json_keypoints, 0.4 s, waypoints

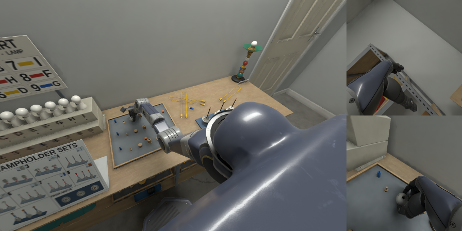R 706 -225 29, 5 26 -96, 98 -18 0, 21, tips 15 21 124, 15 71 125, 7 43 74, -10 40 66, -22 40 59. L 398 458 392, 34 71 -62, -45 -46 -77, 96, tips 15 12 123, 21 -106 124, 4 -106 125, -13 -107 122, -28 -104 102. Base. Head -43 49. Camera 90 -53 716, 47 -45 -76, -69 -73 0
{"right": {"points": [700.0, -256.5, 144.9, 685.6, -221.5, 29.3, 725.5, -228.6, 29.3], "thumb": [14.9, 21.3, 124.4], "index": [15.1, 70.8, 125.5], "middle": [6.5, 43.0, 73.8], "ring": [-9.8, 40.3, 66.2], "little": [-21.6, 39.5, 59.2]}, "left": {"points": [357.6, 373.2, 466.8, 371.6, 431.7, 347.8, 424.2, 484.6, 436.6], "thumb": [15.0, 12.0, 123.1], "index": [21.1, -105.7, 124.2], "middle": [4.0, -106.2, 125.3], "ring": [-12.5, -106.9, 121.5], "little": [-28.1, -104.4, 102.2]}, "base": [0.0, 0.0, 0.000], "head": [-0.757, 0.858]}

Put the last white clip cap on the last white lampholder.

{"right": {"points": [700.5, -257.1, 167.4, 693.9, -223.4, 51.7, 718.3, -227.8, 51.7], "thumb": [15.9, 29.9, 122.4], "index": [16.2, 61.4, 123.3], "middle": [6.6, 43.1, 68.6], "ring": [-9.8, 40.2, 61.0], "little": [-20.5, 39.5, 55.8]}, "left": {"points": [357.7, 373.0, 466.6, 371.7, 431.6, 347.8, 424.4, 484.4, 436.6]}}
